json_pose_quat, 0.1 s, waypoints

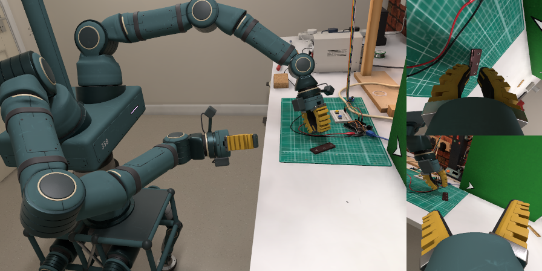R 593 -95 881, 97 26 0, 23 -84 50, 87. L 770 100 806, 29 -41 -87, 50 -71 50, 16. Camera 666 -812 1324, -24 83 -50, 97 21 -11
{"right": {"position": [0.593, -0.095, 0.881], "rotation": [0.092, 0.655, 0.270, 0.700], "gripper": 0.087}, "left": {"position": [0.770, 0.100, 0.806], "rotation": [0.248, 0.921, 0.290, 0.078], "gripper": 0.016}}

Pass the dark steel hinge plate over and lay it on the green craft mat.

{"right": {"position": [0.593, -0.094, 0.880], "rotation": [0.096, 0.652, 0.272, 0.701]}, "left": {"position": [0.760, 0.115, 0.849], "rotation": [0.247, 0.920, 0.294, 0.076], "gripper": 0.056}}
